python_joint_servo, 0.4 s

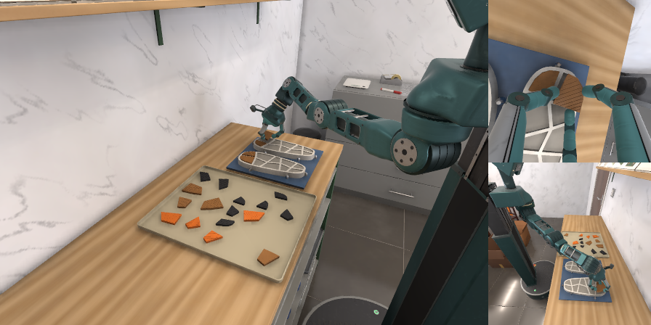R joints 64 76 24 35 -96 59, 433 -575 71, 20 -38 -90, -60 -78 19, 42, tips 0 -28 152, 27 16 152, -24 14 152. Torso joints 509. Base. Camera 416 602 622, 9 -85 -51, -99 -11 1
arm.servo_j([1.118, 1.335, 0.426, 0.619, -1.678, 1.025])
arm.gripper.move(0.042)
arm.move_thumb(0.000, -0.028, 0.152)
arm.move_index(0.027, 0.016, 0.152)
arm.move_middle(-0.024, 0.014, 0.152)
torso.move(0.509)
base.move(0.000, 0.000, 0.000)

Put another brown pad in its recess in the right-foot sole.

arm.servo_j([1.119, 1.285, 0.501, 0.620, -1.695, 1.046])
arm.gripper.move(0.028)
arm.move_thumb(0.000, -0.026, 0.151)
arm.move_index(0.025, 0.012, 0.151)
arm.move_middle(-0.022, 0.015, 0.152)
